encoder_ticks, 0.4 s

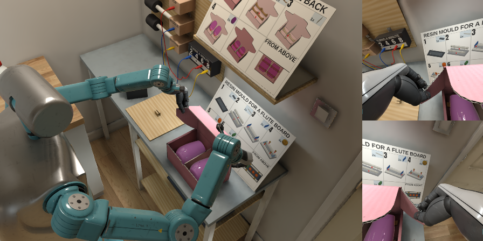R joints 67 32 -33 82 42 -95 62, 627 -264 222, -3 38 -92, 83 -50 -23, 0, tips 18 36 124, 22 50 126, 4 49 124. L joints 76 11 -51 75 37 -95 82, 629 61 222, -3 -38 -93, -84 -50 23, 0, tips 16 -37 124, 22 -52 125, 4 -50 125. Torso joints 306. Base. Camera 75 -705 1204, 39 55 -74, 83 -56 2
2810,2413,1672,2983,2522,970,2751,0,18,36,124,22,50,126,4,49,124,2918,2171,1470,2902,2464,962,2986,0,16,-37,124,22,-52,125,4,-50,125,306,0,0,2048

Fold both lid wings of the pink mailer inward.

2713,2419,1728,3130,2487,951,2977,0,20,52,119,20,40,122,4,49,125,2864,2189,1454,3039,2425,945,3250,0,17,-49,120,20,-43,122,4,-49,124,307,0,0,2048
